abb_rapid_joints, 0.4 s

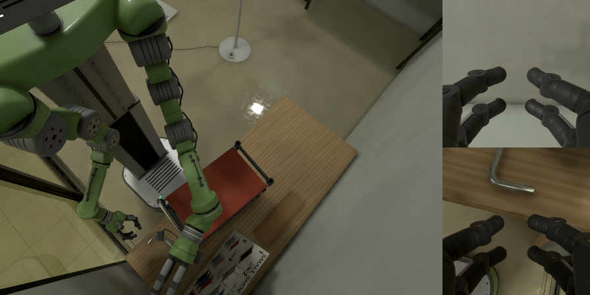R joints 65 -36 19 84 66 -79 14, 303 -301 46, 62 16 -77, 25 -97 0, 22, tips 18 -19 146, 18 19 147, -18 19 146, -18 -19 147. L joints -26 20 32 64 84 -61 -41, 602 -267 561, 28 -96 0, 1 0 -100, 20, tips 19 18 146, 18 -18 147, -18 -18 147, -18 18 147. Torso joints 831. Base. Camera 607 -81 1303, -21 28 -94, 74 67 3
T_ROB_R: MoveAbsJ [65.3,-35.6,19.0,84.2,66.0,-78.7,14.5], vmax, fine, tool0;
T_ROB_R: g_MoveTo 22.0;
T_ROB_R: Set_thumb [18.4,-19.1,146.5];
T_ROB_R: Set_index [18.4,19.0,146.6];
T_ROB_R: Set_middle [-18.4,19.2,146.4];
T_ROB_R: Set_ring [-18.4,-18.6,146.8];
T_ROB_L: MoveAbsJ [-26.4,19.5,32.3,63.9,84.5,-60.9,-40.8], vmax, fine, tool0;
T_ROB_L: g_MoveTo 19.6;
T_ROB_L: Set_thumb [18.5,17.7,146.4];
T_ROB_L: Set_index [18.4,-17.9,146.8];
T_ROB_L: Set_middle [-18.4,-18.3,146.7];
T_ROB_L: Set_ring [-18.4,17.7,146.6];
Set_torso [830.8];
Set_base [0.0,0.0,0.0];

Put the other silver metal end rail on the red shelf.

T_ROB_R: MoveAbsJ [47.7,-35.2,23.0,85.9,55.6,-70.9,34.6], vmax, fine, tool0;
T_ROB_R: g_MoveTo 22.1;
T_ROB_R: Set_index [18.4,19.1,146.5];
T_ROB_R: Set_middle [-18.4,19.3,146.3];
T_ROB_R: Set_ring [-18.4,-18.7,146.8];
T_ROB_L: g_MoveTo 20.1;
T_ROB_L: Set_thumb [18.5,17.6,146.3];
T_ROB_L: Set_index [18.4,-18.4,146.1];
T_ROB_L: Set_middle [-18.4,-18.3,146.2];
T_ROB_L: Set_ring [-18.4,18.0,146.2];
